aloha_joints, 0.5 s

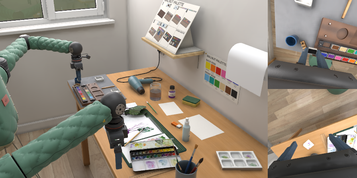R joints 95 85 -79 110 96 -104 25, 609 -607 190, 0 0 -100, 0 100 0, 110. L joints 93 82 -88 131 93 -93 -121, 539 418 85, 0 0 -100, 17 -99 0, 29. Torso joints 460. Base. Camera 483 -1450 857, 21 88 -43, 97 -24 -2
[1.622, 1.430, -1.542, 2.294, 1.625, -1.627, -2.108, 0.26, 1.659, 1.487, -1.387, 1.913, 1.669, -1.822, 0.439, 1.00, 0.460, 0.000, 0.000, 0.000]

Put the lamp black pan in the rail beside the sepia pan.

[1.606, 1.302, -1.575, 2.270, 1.593, -1.590, -2.014, 0.00, 1.663, 1.489, -1.385, 1.916, 1.672, -1.825, 0.440, 1.00, 0.459, 0.000, 0.000, 0.000]
